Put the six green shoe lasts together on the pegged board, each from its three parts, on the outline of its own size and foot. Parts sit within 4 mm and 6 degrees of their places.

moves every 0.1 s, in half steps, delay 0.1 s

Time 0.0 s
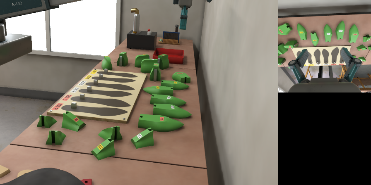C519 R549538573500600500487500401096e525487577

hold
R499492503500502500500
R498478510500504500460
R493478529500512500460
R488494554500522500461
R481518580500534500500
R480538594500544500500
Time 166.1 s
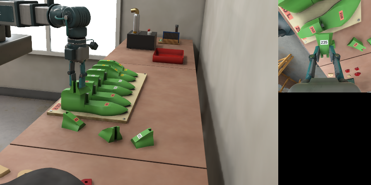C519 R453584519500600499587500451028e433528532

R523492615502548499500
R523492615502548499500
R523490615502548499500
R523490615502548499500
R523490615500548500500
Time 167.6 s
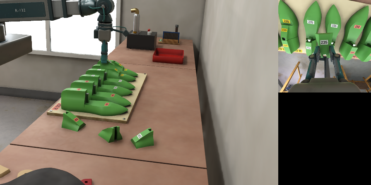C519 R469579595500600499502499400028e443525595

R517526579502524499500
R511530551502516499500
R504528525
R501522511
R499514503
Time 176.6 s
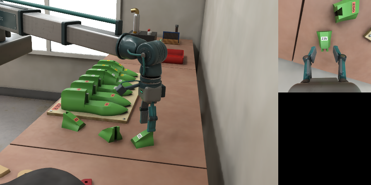C519 R516603478500600500465500594052e495545493

R500534500
R500526500
R500516500
hold
hold
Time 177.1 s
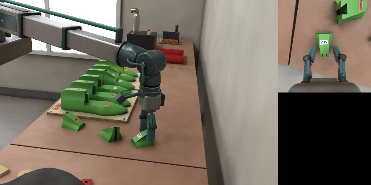C519 R516610478500600500465500594052e495551493

R500500500500500500460
R500500500500500500460
R500500500500500500460
R500500500500500500460
R500500500500500500466
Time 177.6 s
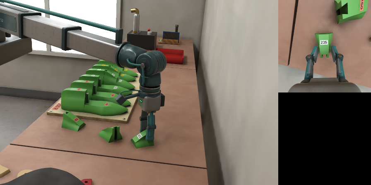C519 R516610478500600500465500594029e495551493

hold
R500496500
R497480504500498500500
R495462512500494500500
R486448533500480500500
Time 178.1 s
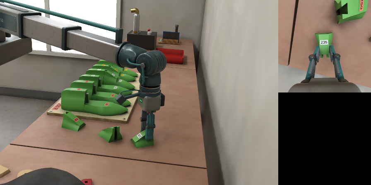C519 R516609478500600500465500594028e495550493

R475446554501468502500
R468452572501458502500
R463460576500452500500
R463470576500450500500
R464476573500450500500
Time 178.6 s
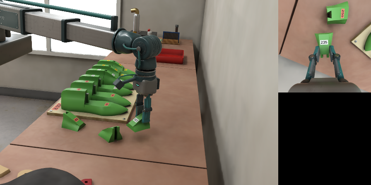C519 R510598490500600500442500582028e488540506

R468478572500450500500
R470480571500450500500
R470480568500450500500
R469482566501450502500
R469484566501450502500
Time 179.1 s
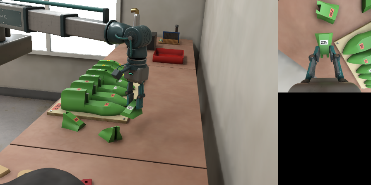C519 R504594504500600500419500559028e483537517

R469486564501450502500
R470486563500450500500
R470486563500450500500
R472486562500450500500
R472486562502450499500
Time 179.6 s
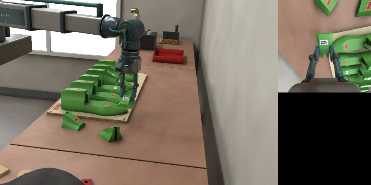C519 R498591517500600500403500526028e476534529

R472486562502450499500
R472486562500450500500
R471486561500450500500
R471486561500450500500
R471486561501450502500
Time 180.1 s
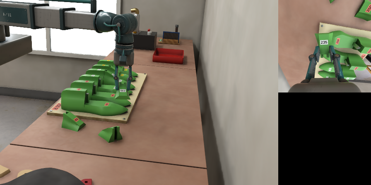C519 R492588532500600500401500486028e468531543

R471486561501450502500
R472486562500450500500
R472486562500450500500
R470486563500450500500
R470486563500450500500
